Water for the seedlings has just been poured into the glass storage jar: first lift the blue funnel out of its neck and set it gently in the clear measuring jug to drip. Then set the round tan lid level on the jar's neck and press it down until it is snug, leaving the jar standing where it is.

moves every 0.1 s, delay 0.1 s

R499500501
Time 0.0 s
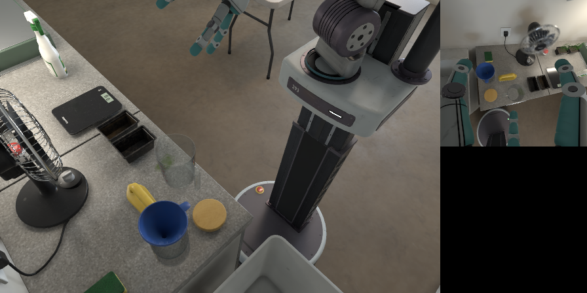C553 R487579368430565471481523596119t500431623i559534623m441534623e575521406

Rt500497499i503502499m497502499
Rt500487494i511506494m489506494
R498500500t500476485i521512485m479512485
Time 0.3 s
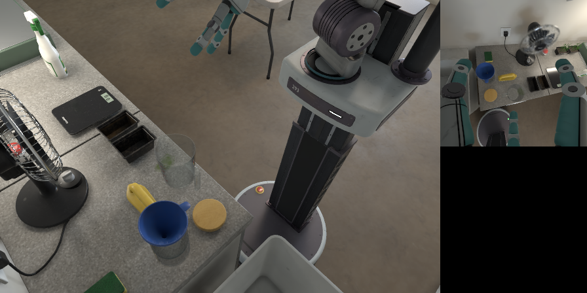C553 R487579368430565471481522596119t500430623i561535623m439535623e575521406

Rt500472479i524514479m476514479
Rt500479481i520511480m480511480
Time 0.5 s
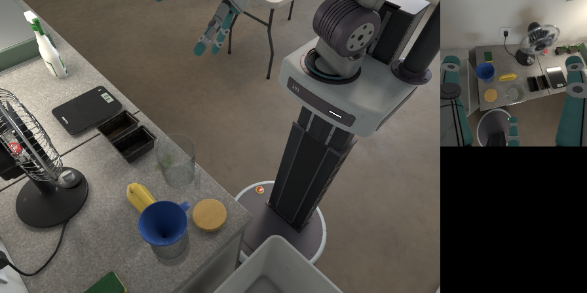C553 R487579368430565471481523596119t500415614i573542615m427542615e575521406

hold
hold
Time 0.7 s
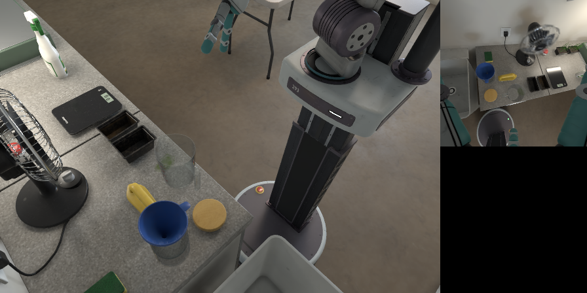C553 R487579368430565471481523596119t500401602i585549603m415549603e575521406

hold
R498502500500499500500t500500499i501500499m499500499
R494510494503496501500t500507506i491495509m510495509
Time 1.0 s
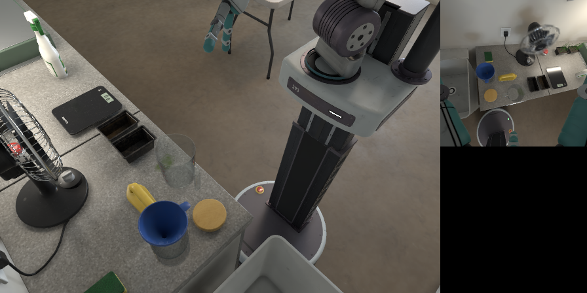C553 R487579368430565471481523596119t500399600i586550601m414550601e575521406

R489520487506492503500t500510508i490494509m510494509
R485531479508487506500t500507504
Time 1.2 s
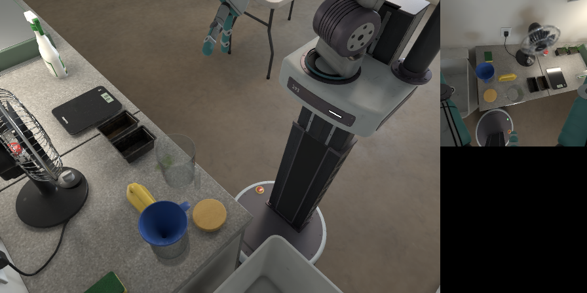C553 R486581367430565470478521595119t500403605i585549603m415549603e573521405

R482539472510484507500t500500497i495497503m505497503
R481545468512482508500i498499501m502499501
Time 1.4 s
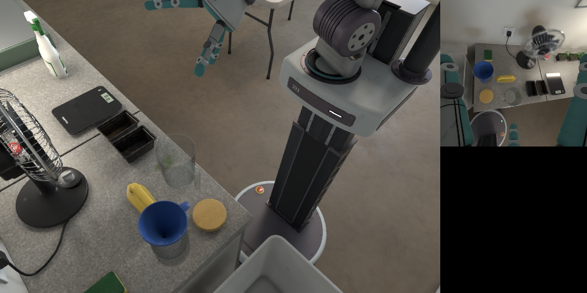C553 R483587363430564468469514594119t500415615i577544611m423544611e566520402

R482548466512481509500t500497495i496498503m504498503
R485550465511481509500t500506503
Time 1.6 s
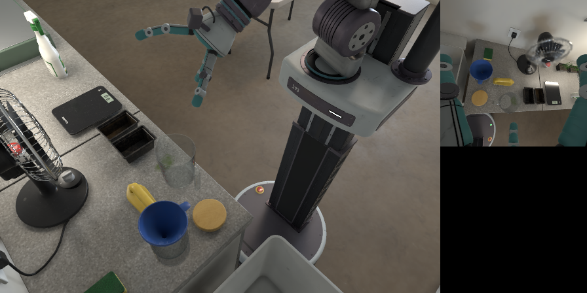C553 R479596356431563464457504590119t500412611i576544611m425544612e555521396

R487551465511482509500t500506504i487493508m513493508
R489552467510483510500i498499501m502499501
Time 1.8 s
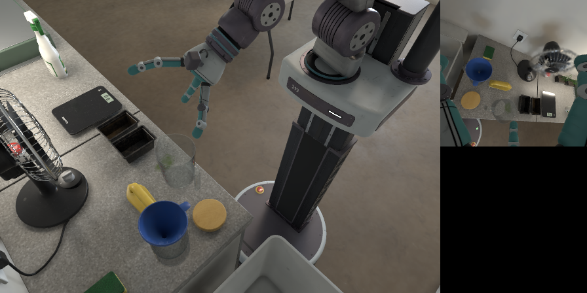C553 R476607349432562461445493583119t500412610i573542613m427542613e543525388

R491553468510484510500t500510506i488493507m512493507
R493553469509485509500t500501501i504502497m496502497
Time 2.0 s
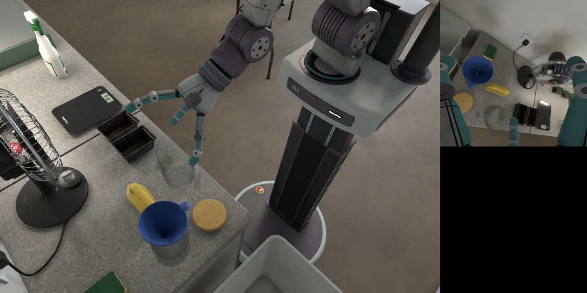C553 R473618341433561457436482575119t500417613i568539617m433539617e532532380

R494553471508486508500
R495550475507488508500
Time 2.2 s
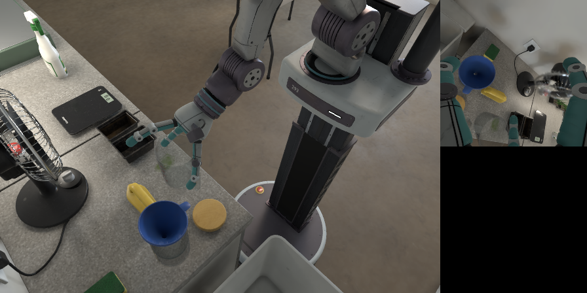C553 R471627336434560455431475568119t500421616i566538618m434538618e524542372

R497544480506490506500
R499534486504493504500
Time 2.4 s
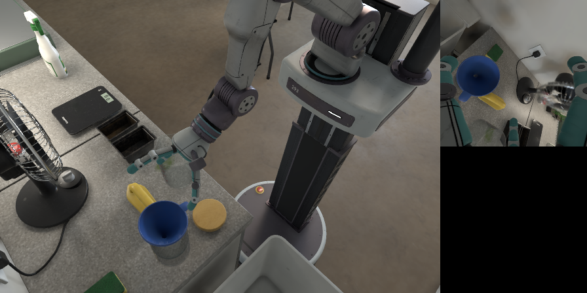C553 R470641329435558451426465557119t500418615i570540615m430540615e518552366

R500523491502495503500
R500511496
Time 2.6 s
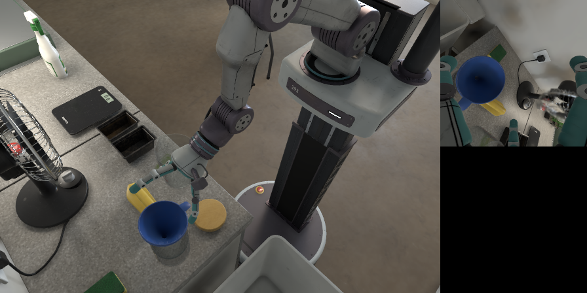C553 R469649325436558450424461552119t500418615i571541614m429541615e515560362

R501503500
R501500502500500500500
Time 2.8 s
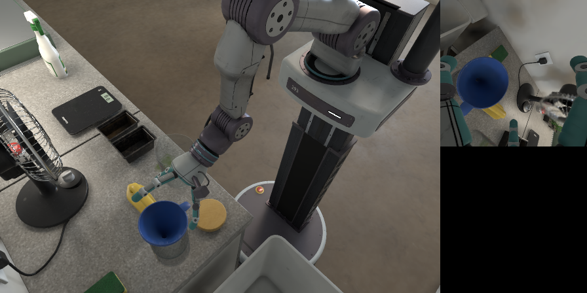C553 R469652324436557449424459550119t500418614i571541614m429541614e514563360

hold
R499501501t500501501
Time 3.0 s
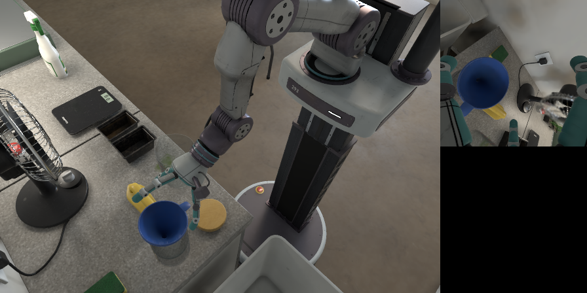C553 R469652324436557449424459550119t500418614i571541614m429541614e514563360

R494508496t500504503i496498503m504498503
R489517491t500500501i501500500m499501500
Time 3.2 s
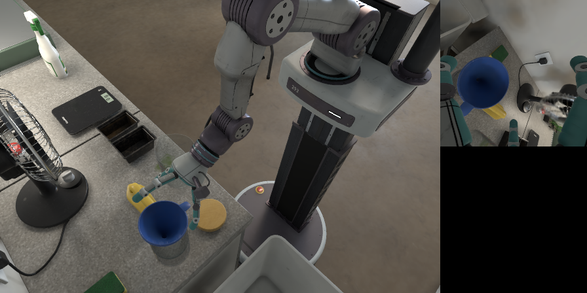C553 R469652324436557449424459550119t500418615i571541614m429541614e514563360

R488522491i500500501m500500501
R490523493t500505503i497498503m504498503
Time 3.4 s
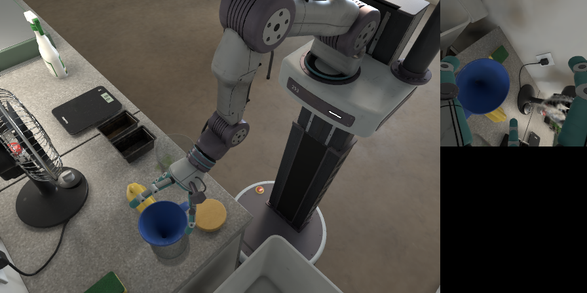C553 R467656322436558449423459550119t500420616i570540616m430540616e513567359

R494521496t500514507i490494508m511493508
R497518499i488493508m512493508
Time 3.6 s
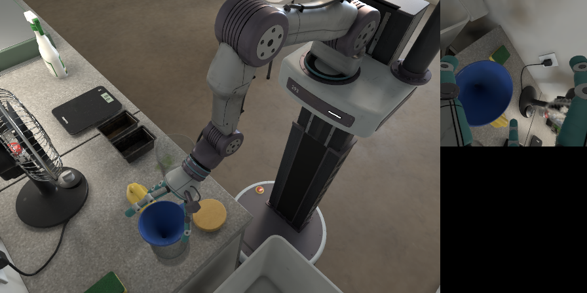C553 R464661320436558449423459550119t500419616i570541616m430541616e511572358

R499510500t500510504i488493505m511494505
R500503501t500496498i487493502m505497501
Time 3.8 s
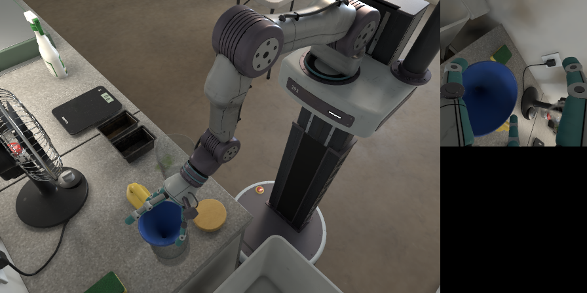C553 R464665319436558449423459550119t500429621i564537621m437537621e510576357

Rt500493497i489494501m500500499
Ri490494500m498501499
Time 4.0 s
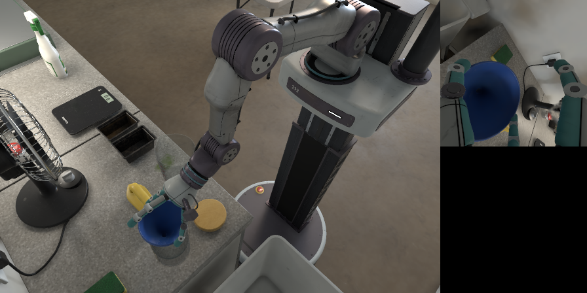C553 R464665319436557449423459550119t500429621i556532623m438536621e510577357

R500500501t500502501i498499501m502499501
Rt500509503i494496502m509495504
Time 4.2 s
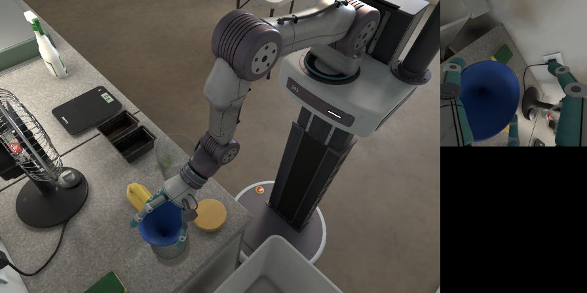C553 R464666319436558449423459550119t500424619i550529623m437536620e510577357

Rt500518506i485492501m520489507
Rt500516506m520489507
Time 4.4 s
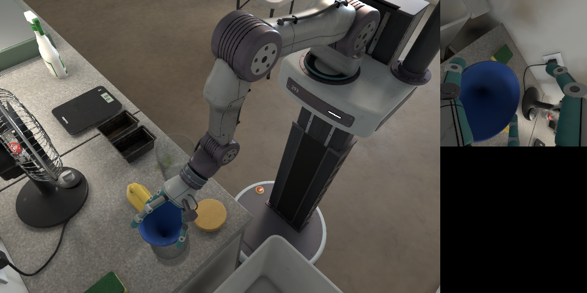C553 R464666319436558449423459550119t500427620i549528624m438536621e510578357

Rt500518505i486492499m522487506
hold
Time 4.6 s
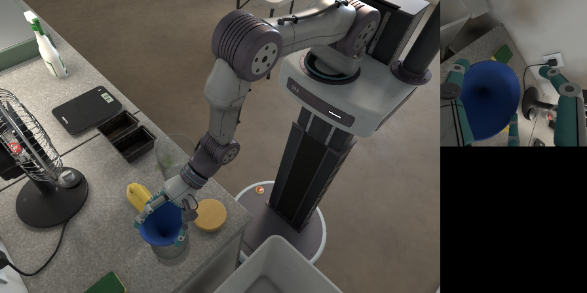C553 R464666319436558449423459550109t500430622i538522625m440535622e510578357

R500498501
R500490501t500515504m521489505
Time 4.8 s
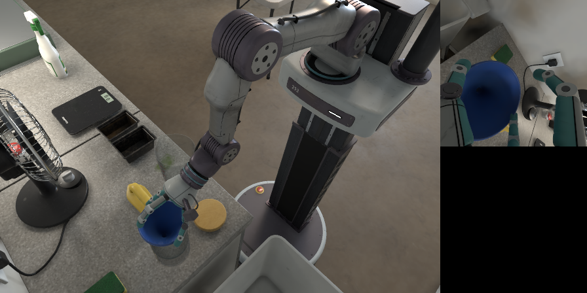C553 R464666319436558449423459550104t500431622i532519624m440535622e510577357

R499479501
R500466501501499500500
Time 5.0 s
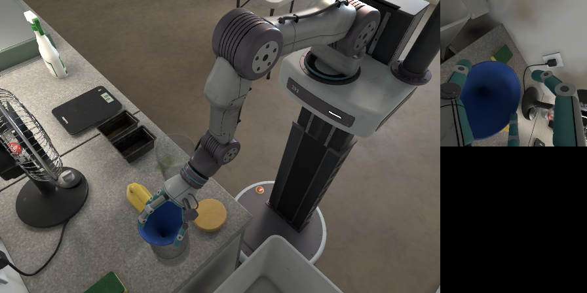C553 R464664319436558449423459550102t500431622i531518624m440535622e510576357

R500456502
R500451503500500500500
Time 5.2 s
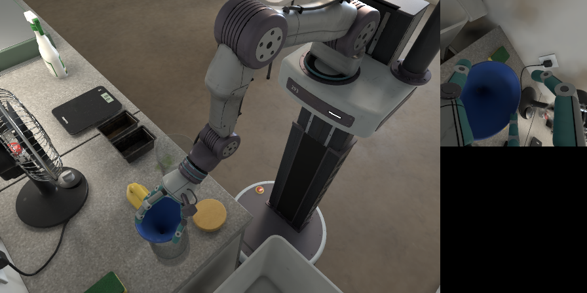C553 R464657319436558449423459549102t500431622i531518624m440535622e512570358

R498450507500502499500
R494456518500504499500
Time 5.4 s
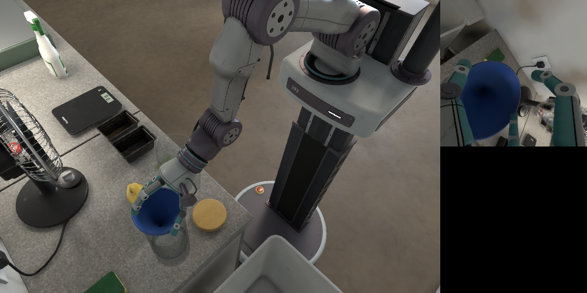C553 R464647319436558449423459549102t500431622i531518624m440535622e515560361

R492465531501506499500m521489505
R490478542501509499500m521489505
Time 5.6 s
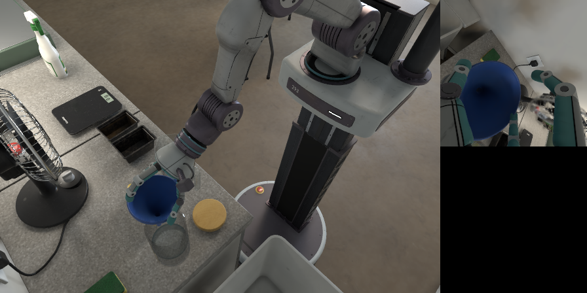C553 R463637322436559451424459551102t500431622i531518624m440535622e518552365

R490489549501510499500m521490505
R492497553501511499500m521490505
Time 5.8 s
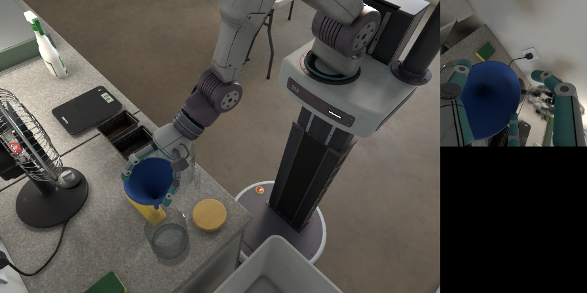C553 R461632331433559455427459555102t500431622i531518624m440535622e519547370

R494500554501512498500m522490505
R496501554501512498500m522490505
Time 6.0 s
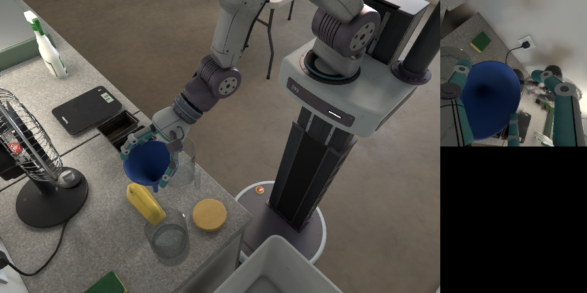C553 R459631341430560461431460560102t500431622i531518624m440535622e519544375

R498501554501512499500t499515504m522490505
R501502554501512499500t499515504m522490505
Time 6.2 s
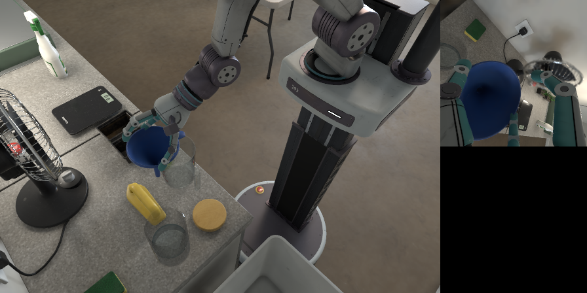C553 R458631352428562467436460566102t500431622i531518624m440535622e518543380

R504503554500513498500t499515504m522490505
R506508551500512498500t499515504m522490505
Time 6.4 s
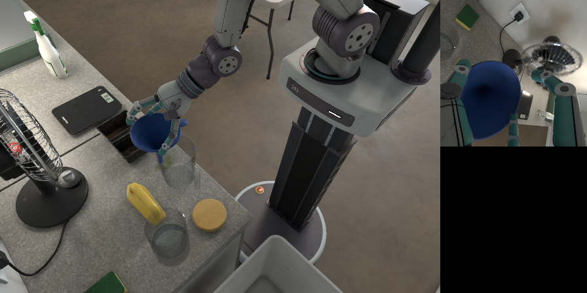C553 R459632363426562474441460571102t500431622i531518624m440535622e517542385

R507513544501510499500t499515504m522490505
R505518529501507499500t499515504m522490505
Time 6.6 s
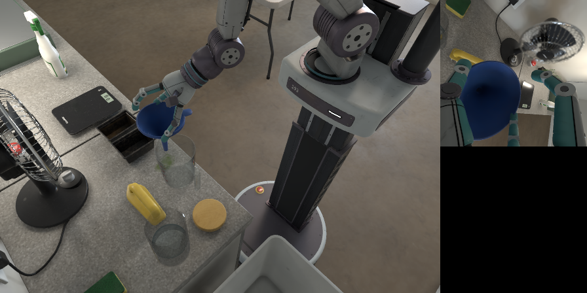C553 R460633374425563480447461576102t500431622i531518624m440535622e516542389

R502519515t499515504m522490505
R500512507t499515504m522490505
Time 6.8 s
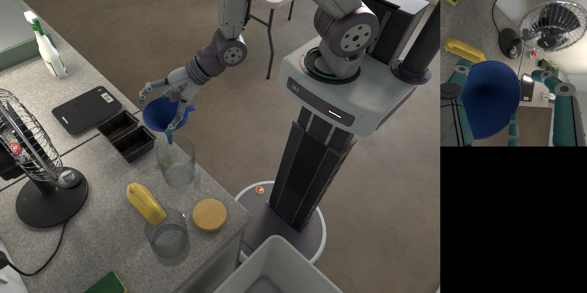C553 R461636379425564484451461578102t500431622i531518624m440535622e513544391

R500504503t499515504m522491505
Rt499515504m523491505
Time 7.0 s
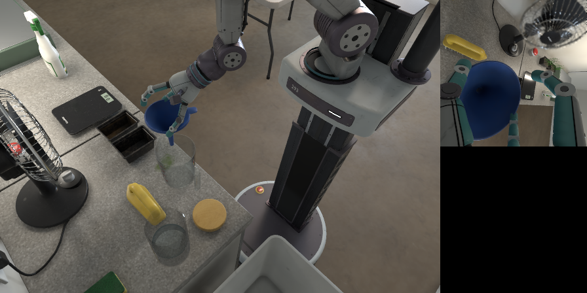C553 R461640382425564486452461579102t500431622i531518624m440535622e511547391

Rt499515504m523491505
Rt499515504m523491505
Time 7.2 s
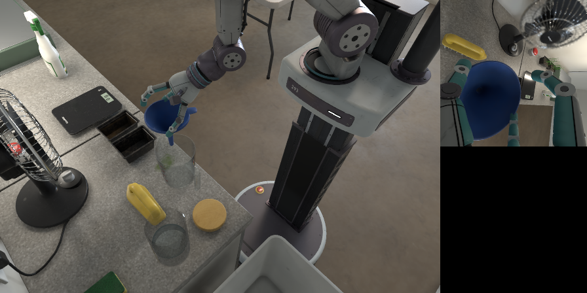C553 R461640382425564486452461579102t500431622i531518624m440535622e511547392

Rt499515504m523491505
Rt499515504m523491505
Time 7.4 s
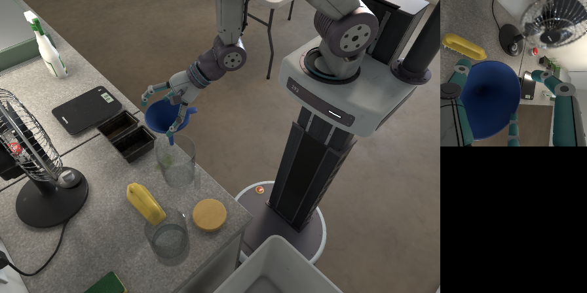C553 R461640382425564486452461579102t500431622i531518624m440534622e511547392

R499500501t499515504m523491505
Rt499515504m523491505
Rt499515504m523491505
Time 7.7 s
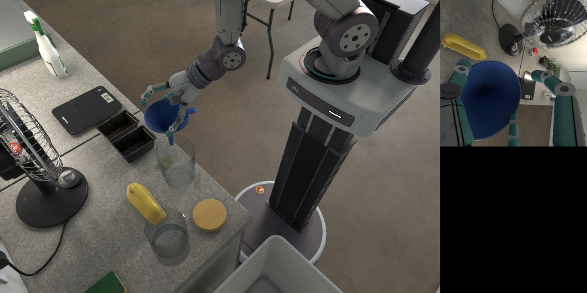C553 R461640382425564486452461579102t500431622i531518624m440534622e511547392

Rt499515504m523491505
Rt499515504m523491505
R501506501t499515504m523491505
R502519501t499515504m523492505
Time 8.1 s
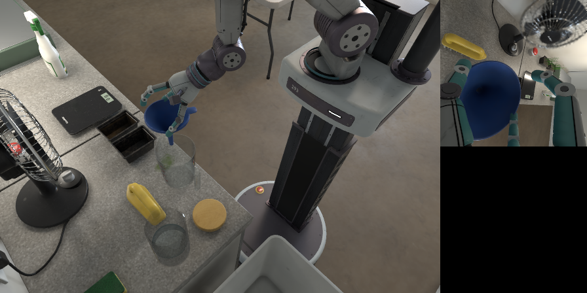C553 R461640382425564486452461579102t500431622i531518624m440534622e511547392

R502532501500500499500t499515504m524492505
R502541500t499514504m524492505
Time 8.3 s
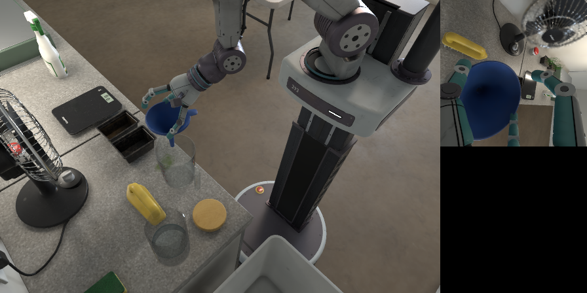C553 R461642382425564486452461579102t500431622i531518624m440534622e508550391

R502545500499501499500t499514504m524492505
R502545501500501498500t499515504m524492505
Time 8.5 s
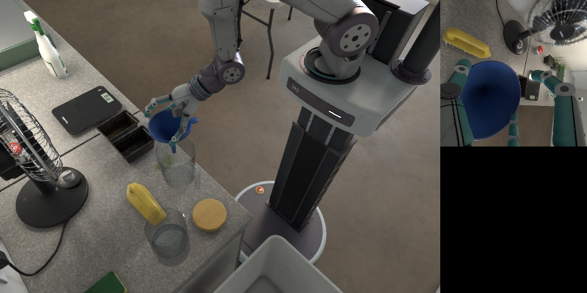C553 R462652382425565486452461579102t500431622i531518624m440534622e503559390

R502538501t499515504m524492505
R501528500500500499500t498515504m524492505
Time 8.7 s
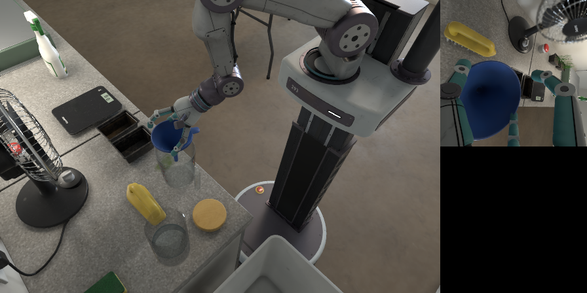C553 R462662382426566486452462579102t500431622i531518624m440534622e498568389

R501521500t498515504m524492505
R501516501t498515504m524492505
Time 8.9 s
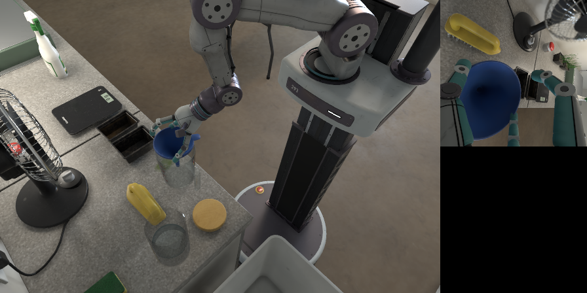C553 R462668382426566486452463579102t500431622i531518624m440534622e496575389

R501511501t499507503m512496504
R501506500t500499500m500500501
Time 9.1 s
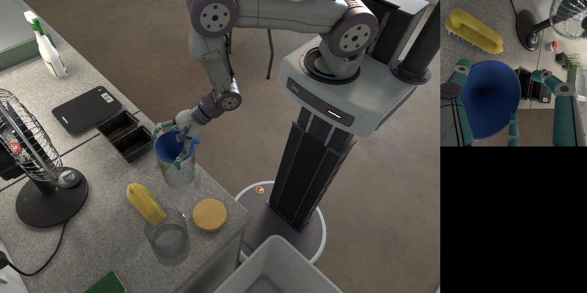C553 R462673382426566486452463579102t500431622i531518624m440534622e495579389

Rt500498500i502501500m498501500
Rt500497500i504502500m497502499
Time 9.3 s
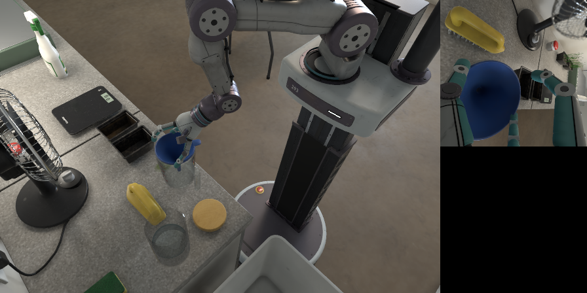C553 R462674382426566486451463579104t500429622i531518624m439535622e495580389

Rt500493497i514508499m493504495
Rt500485490i532518497m484509487
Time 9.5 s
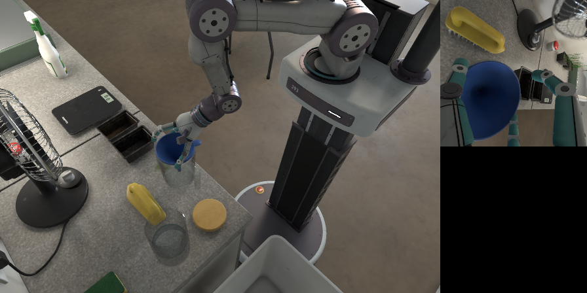C553 R462674382426566486451463579108t500427622i532518624m437536621e495580389

R500500501t500487490i532519494m483510485
Rt500497497m493504493
